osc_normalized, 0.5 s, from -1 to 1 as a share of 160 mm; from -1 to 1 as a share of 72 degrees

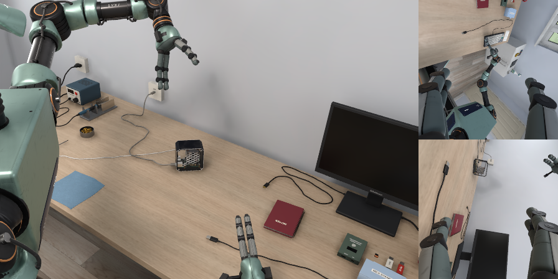R 588 18 147, 15 99 -1, -22 5 97, 126, tips 0 -75 146, 12 74 147, -12 74 147. L 446 378 481, 19 -74 -64, 58 -44 69, 126, tips 0 75 145, 12 -74 147, -12 -74 147. Camera 318 -655 915, 19 82 -54, 98 -19 5

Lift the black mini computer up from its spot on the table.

[0.000, 0.000, 0.000, 0.000, 0.000, 0.000, -1.00, 0.000, 0.000, 0.000, 0.000, 0.000, 0.000, 0.000, 0.000, 0.000, 0.316, -0.188, -0.099, -0.552, 0.254, 0.231, -1.00, 0.000, 0.000, 0.000, 0.000, 0.000, 0.000, 0.000, 0.000, 0.000]
